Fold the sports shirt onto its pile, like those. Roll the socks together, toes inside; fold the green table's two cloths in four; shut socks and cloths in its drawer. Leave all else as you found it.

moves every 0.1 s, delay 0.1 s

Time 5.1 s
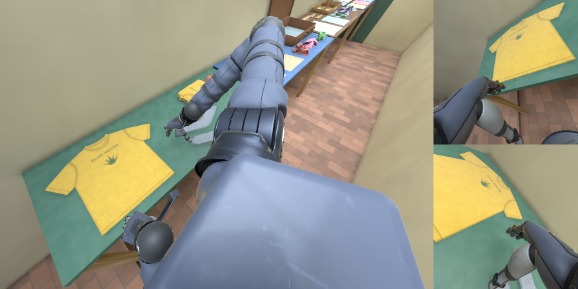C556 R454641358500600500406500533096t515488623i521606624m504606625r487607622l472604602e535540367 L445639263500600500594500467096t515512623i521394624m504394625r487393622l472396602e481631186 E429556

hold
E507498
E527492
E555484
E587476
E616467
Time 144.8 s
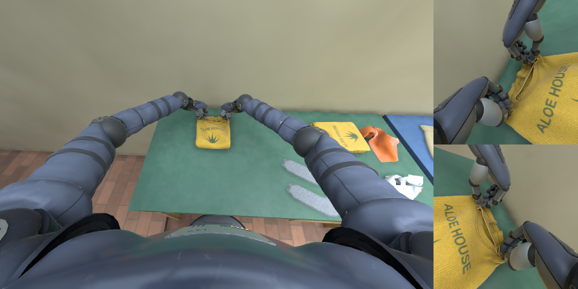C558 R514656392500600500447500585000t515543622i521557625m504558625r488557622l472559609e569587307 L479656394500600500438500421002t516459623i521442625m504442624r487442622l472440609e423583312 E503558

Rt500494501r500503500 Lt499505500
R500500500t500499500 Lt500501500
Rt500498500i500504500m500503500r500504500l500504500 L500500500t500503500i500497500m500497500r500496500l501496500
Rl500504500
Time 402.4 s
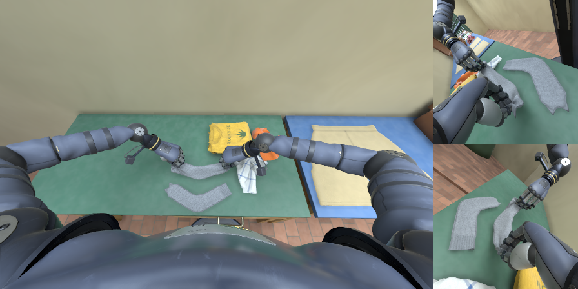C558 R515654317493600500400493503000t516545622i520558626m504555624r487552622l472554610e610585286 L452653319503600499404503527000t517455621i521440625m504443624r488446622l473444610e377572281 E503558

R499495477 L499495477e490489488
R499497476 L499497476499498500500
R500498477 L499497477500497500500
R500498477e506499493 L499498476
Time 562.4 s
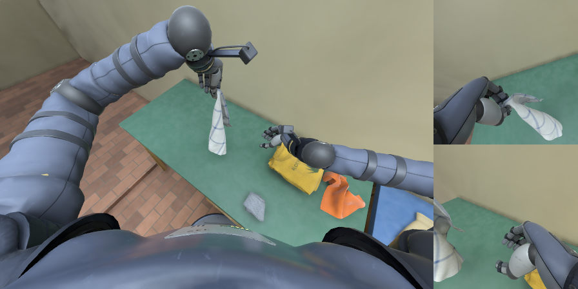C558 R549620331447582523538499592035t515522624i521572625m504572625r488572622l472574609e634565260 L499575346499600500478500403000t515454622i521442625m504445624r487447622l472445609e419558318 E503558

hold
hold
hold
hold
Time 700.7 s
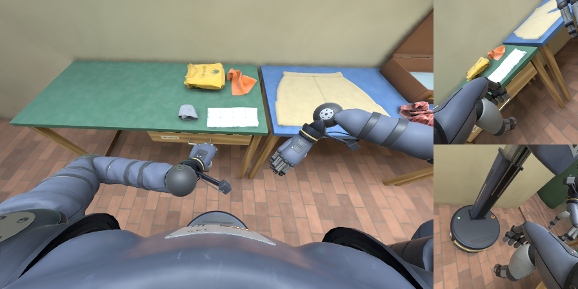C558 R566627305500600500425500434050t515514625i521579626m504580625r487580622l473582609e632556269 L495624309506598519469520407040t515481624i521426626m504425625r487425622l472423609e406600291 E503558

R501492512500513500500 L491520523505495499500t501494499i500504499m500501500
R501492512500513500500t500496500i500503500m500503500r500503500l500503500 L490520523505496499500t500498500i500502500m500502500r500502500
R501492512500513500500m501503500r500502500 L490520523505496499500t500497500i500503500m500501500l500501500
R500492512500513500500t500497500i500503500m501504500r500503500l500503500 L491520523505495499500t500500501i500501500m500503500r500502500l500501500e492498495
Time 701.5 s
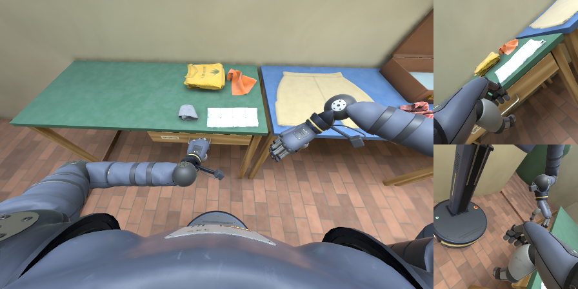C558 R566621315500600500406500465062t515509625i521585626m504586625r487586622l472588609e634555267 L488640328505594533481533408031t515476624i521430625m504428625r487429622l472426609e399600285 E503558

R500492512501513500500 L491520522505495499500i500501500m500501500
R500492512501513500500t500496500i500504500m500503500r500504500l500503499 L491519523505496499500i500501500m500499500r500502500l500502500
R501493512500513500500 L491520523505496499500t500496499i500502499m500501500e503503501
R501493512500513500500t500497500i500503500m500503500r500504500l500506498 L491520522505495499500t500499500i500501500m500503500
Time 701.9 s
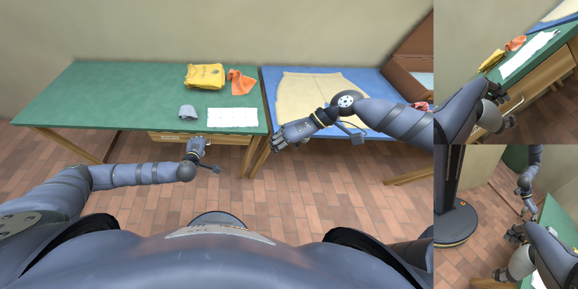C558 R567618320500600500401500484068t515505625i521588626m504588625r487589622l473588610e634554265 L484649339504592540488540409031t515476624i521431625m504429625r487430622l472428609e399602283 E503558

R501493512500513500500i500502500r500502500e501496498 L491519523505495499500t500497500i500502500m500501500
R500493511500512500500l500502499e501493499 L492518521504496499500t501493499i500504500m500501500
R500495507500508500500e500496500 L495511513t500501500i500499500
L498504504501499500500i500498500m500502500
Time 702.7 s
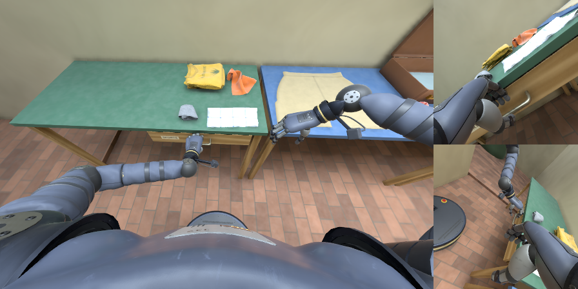C558 R567614326500600500400500506074t515502625i521591626m504591625r487592622l473591609e635552265 L480658349502588547495547412028t515475624i521431625m504432625r487431622l472429609e402604283 E503558

L500506503
L501512507
L501514508
L500514508
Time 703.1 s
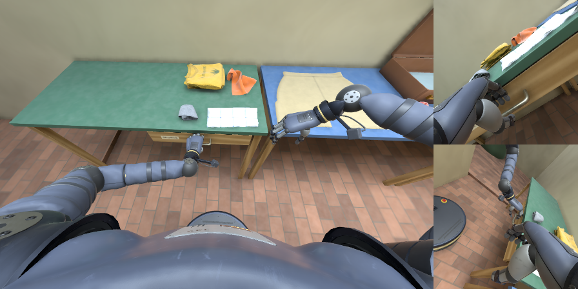C558 R567614326500600500400500505074t515502625i521591626m504591625r487592622l473591609e635552265 L480661351503588547495547412028t515475624i521431625m504432625r487431622l472429609e403605283 E503558

L500514508
L500513507
L500508504
hold
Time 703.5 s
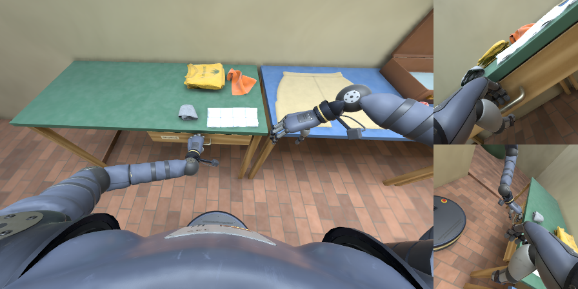C558 R567614326500600500400500505074t515502625i521591626m504591625r487592622l473591609e635552264 L480667354502588547495547412028t515475624i521431625m504432625r487431622l472429609e406607284 E503558

L500500500
hold
Lt500498500i500502500m500502500r500502500l500502500
L500501500t500494499i500503500m500501500
L500502501t500498500m500503500r500503500l500503500
Lt500497500m500501500
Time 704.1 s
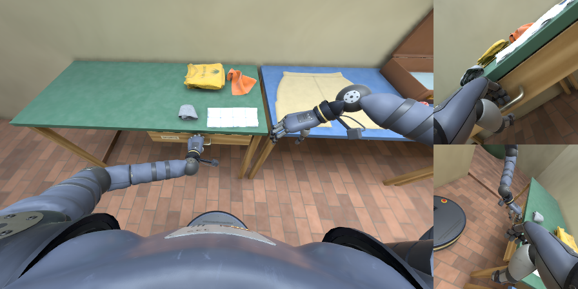C558 R567614326500600500400500505074t515502625i521591626m504591625r487592622l473591609e635552264 L480668355502588547495547412024t515472624i521433625m504433625r487432622l472430609e407607284 E503558

L500501501t501490497i500506498m500503499r500503500l500504500
L500501501t500501500i500501500m501500500
L500501501t501493498i500505499m500503499
L500501501t499504502i500499501m500502501
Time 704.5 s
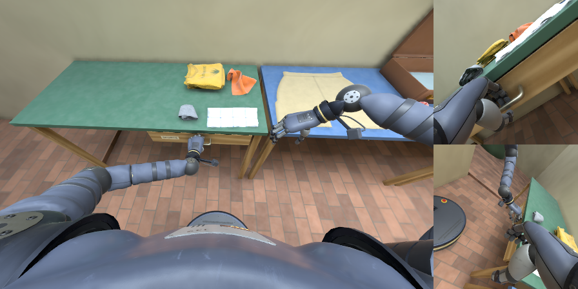C558 R567614326500600500400500505074t515502625i521591626m504591625r487592622l473591609e635552264 L480668355502588547495547412017t515467623i521437624m504435625r487435622l472434609e407607284 E503558

Lt500496500i500502500m500501500
Lt499504502i500498501m500500501
Lt500496499i500503499m500501499r500503500l500503500
Lt500500501i500502500m500503500
Lt501494498i500503499m500502499r500503500
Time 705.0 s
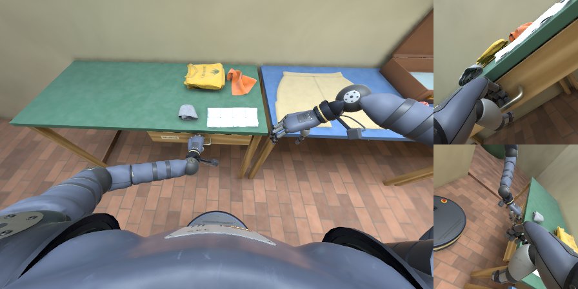C558 R567614326500600500400500505074t515502625i521591626m504591625r487592622l473591609e635552264 L480668355503588547495547412016t515468624i521438625m504436625r487436622l472435609e407607284 E503558

Lt501486495i499506498m500503499
Lt500499500i500499500m500500501
Lt500493498i500503499m500502500r500504500l500503500
Lt502485495i500507498m500504499
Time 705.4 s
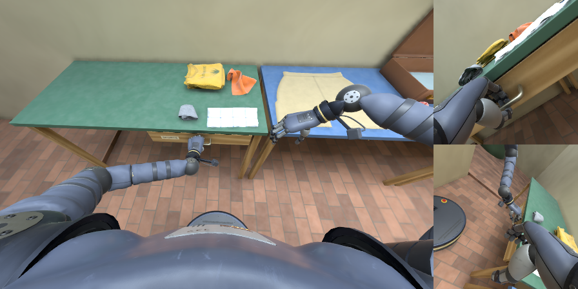C558 R567614326500600500400500505074t515502625i521591626m504591625r487592622l473591609e635552264 L480669355502588547495547412004t516460622i521442624m504439624r487439622l472437609e407607284 E503558

Lt502482492i500509497
Lt502482492i499509497m500504498
Ll501502500
Lt502483492i499510497m500503499r500503499
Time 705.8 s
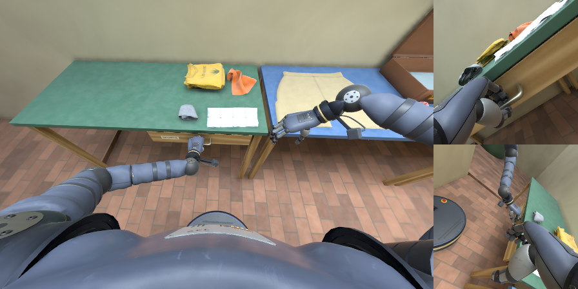C558 R567614326500600499400500505074t515502625i521591626m504591625r487592622l473591609e635552264 L480669355502588547495547412000t516457621i521444623m504443623r487442622l472440609e407607284 E503558

Lt502482492m500503499l501503499
Li500510496r501505498
Lt502481491i500510496m500503499
Lt502480491
Lr500503499l500501500
Lr500502499
L501497498
L500497492l500502500
L500497485i499510496e495499497
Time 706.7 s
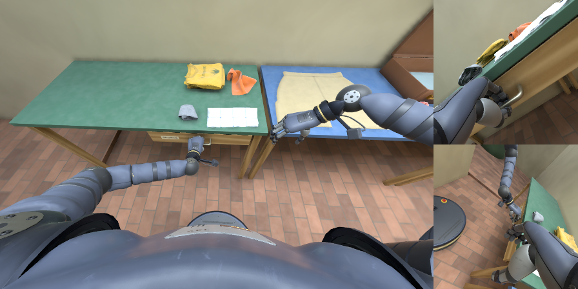C558 R567614326500600499400500505074t515502625i521591626m504591625r487592622l473591609e635552264 L480669355502588547495547412000t516457622i521445624m504445623r487444621l472440609e407607283 E503558

L500497480i499511496m501503499
L500497478i499512495r501504498l501504499
L499497478i500513495
L499497479
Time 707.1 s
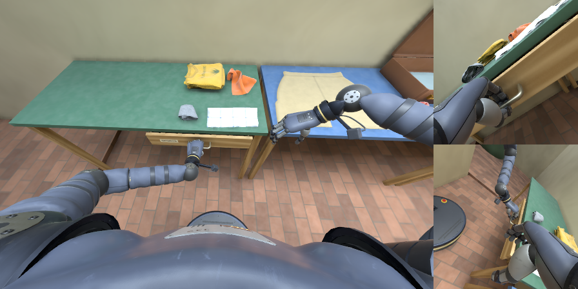C558 R567614326500600499400500505074t515502625i521591626m504591625r487592622l473591609e635552264 L480669348502588547495547412000t516457622i520445624m505445623r487443621l472441609e406607281 E503558

L499497480
L499498482i499511495r500502499
L500498487
hold
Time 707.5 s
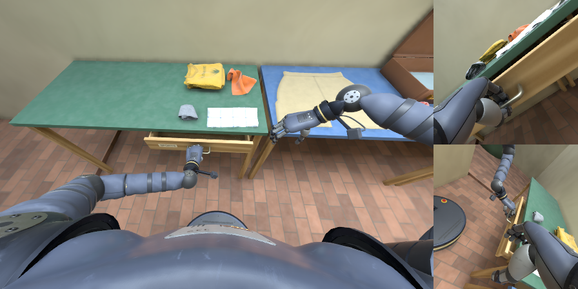C558 R567614326500600499400500505074t515502625i521591626m504591625r487592622l473591609e635552264 L479669341503588547495547412000t516457622i521445624m505445623r488444621l472441609e403608278 E503558

hold
hold
L500497491e498499499
L499498482e496500496
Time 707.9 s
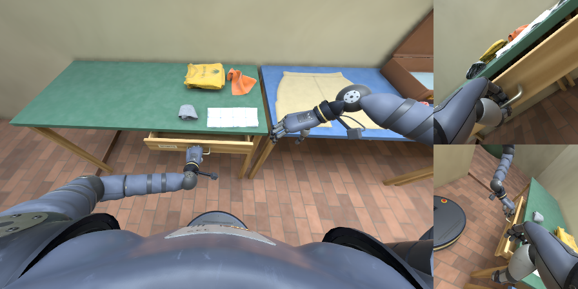C558 R567614326500600499400500505074t515502625i521591626m504591625r487592622l473591609e635552264 L479669340502588547495547412000t516457622i520445624m505445623r487443621l472441609e403609277 E503558

L499498477
L499498476
L499498477
L499498478
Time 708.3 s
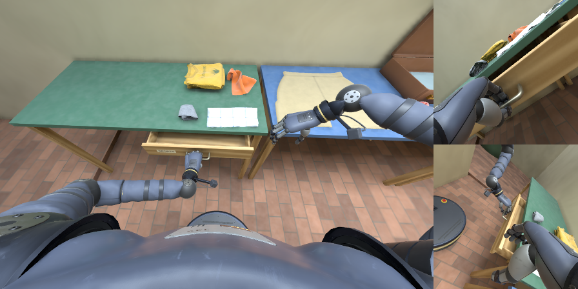C558 R567614326500600499400500505074t515502625i521591626m504591625r487592622l473591609e635552264 L479669332502588547495547412000t516457622i520445624m505445623r487443621l472441609e402609274 E503558

L499498478
L499499478e497501492
L498499478e497501493
L498499478e497502492
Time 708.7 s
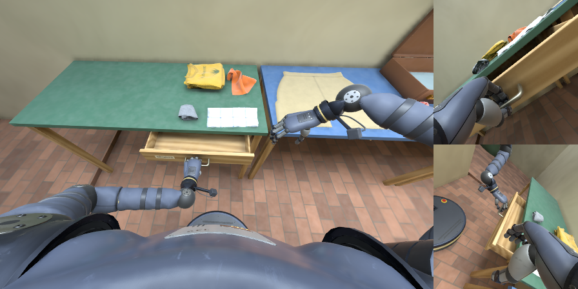C558 R567614326500600499400500505074t515502625i521591626m504591625r487592622l473591609e635552264 L478669323502588547495547412000t516457622i520445624m505445623r487443621l472441609e400610270 E503558

L498499478e497503490
L498499478e498502490
L498499478e498502490
L498499478e498502491
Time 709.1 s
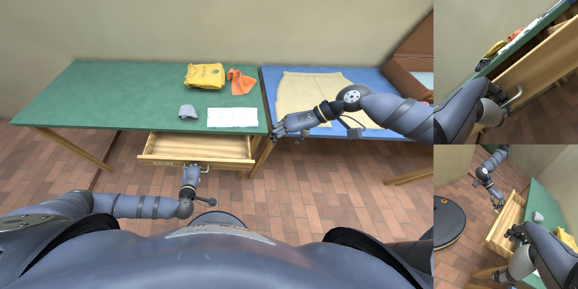C558 R567614326500600499400500505074t515502625i521591626m504591625r487592622l473591609e635552264 L478669314503588547495547412000t516457622i520445624m505445623r487443621l472441609e399611267 E503558

L498499478
L498500479
L499499487
L499499494
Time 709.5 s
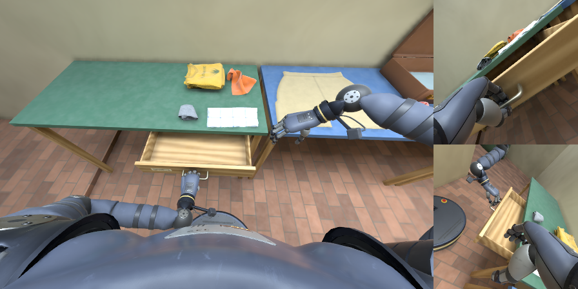C558 R567614326500600499400500505074t515502625i521591626m504591625r487592622l473591609e635552264 L478669306503588547495547412000t516457622i520445624m505446623r487444621l472441609e398612263 E503558

Li500512495r500501500
hold
L499499499
L499499496t501480491r500502500
L499499492
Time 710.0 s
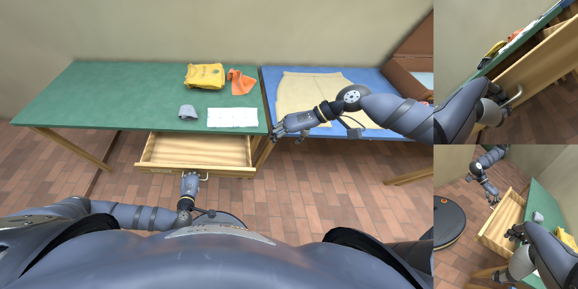C558 R567614326500600500400500505074t515502625i521591626m504591625r487592622l473591609e635552264 L477669305502588547495547412000t516457622i522445624m505446623r487443621l472441609e398612262 E503558

L499499490
L499499489r500503499
L499499489
L499499490
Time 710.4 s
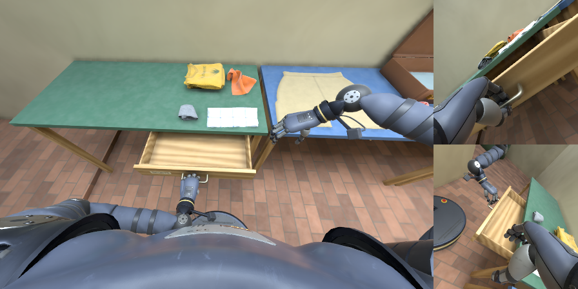C558 R567614326500600499400500505074t515502625i521591626m504591625r487592622l473591609e635552264 L477669302502588547495547412000t516456622i522445624m505446623r487444622l472440609e398612261 E503558

L499499490
L499499490
L499499490
L499499490e500500498
